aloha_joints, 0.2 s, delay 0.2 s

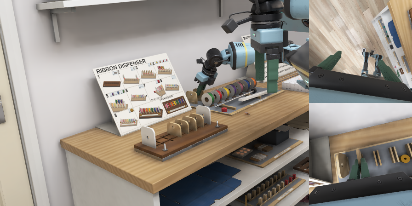R joints 135 88 -103 92 -112 69 51, 505 -664 51, 36 -34 -87, -68 -73 0, 6. L joints 18 132 48 108 137 -98 45, 393 284 319, 0 0 -100, 0 -100 0, 110. Torso joints 304. Base. Camera 581 1113 523, 8 -96 -28, -99 -6 -8
[0.310, 2.309, 0.843, 1.878, 2.388, -1.708, 0.788, 1.00, 2.353, 1.537, -1.790, 1.603, -1.959, 1.204, 0.898, 0.05, 0.304, 0.000, 0.000, 0.000]

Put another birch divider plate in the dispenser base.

[0.310, 2.309, 0.843, 1.878, 2.387, -1.708, 0.788, 1.00, 2.367, 1.538, -1.767, 1.603, -1.952, 1.237, 0.883, 0.00, 0.304, 0.000, 0.000, 0.000]
